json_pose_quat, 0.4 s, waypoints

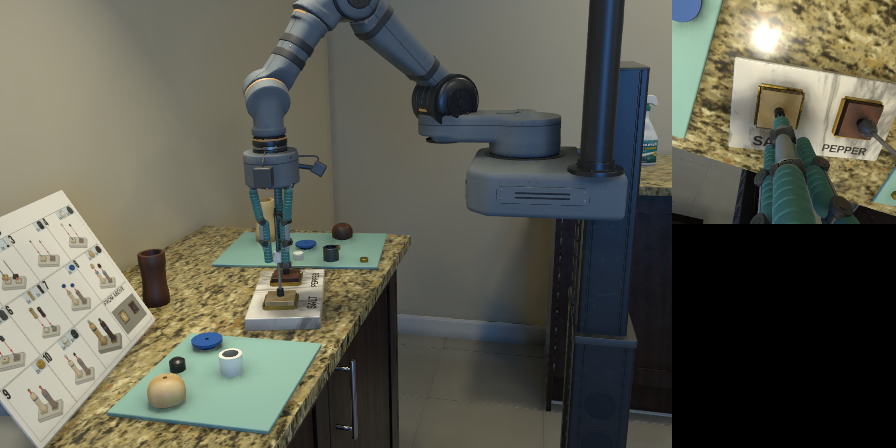R 497 242 126, 0 -1 -100, 93 -36 0, 22. Base. Camera 35 1336 512, 29 -92 -27, -96 -29 -4
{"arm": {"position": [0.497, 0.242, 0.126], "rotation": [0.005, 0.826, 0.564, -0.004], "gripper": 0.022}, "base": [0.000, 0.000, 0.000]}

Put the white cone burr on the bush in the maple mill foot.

{"arm": {"position": [0.497, 0.242, 0.084], "rotation": [0.004, 0.826, 0.564, -0.001], "gripper": 0.013}}
